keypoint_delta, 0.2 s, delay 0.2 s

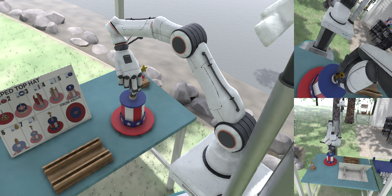R -32 837 973, 1 100 -1, 41 -1 -91, 12, tips 22 51 176, 33 84 178, 8 84 177, -14 61 80, -31 59 72. Base. Camera 1857, 3 68 74, 100 -4 0

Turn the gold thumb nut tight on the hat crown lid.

R499501499480500491519500511t499496500i500503500m500503500r500500500l501500500 B500500500
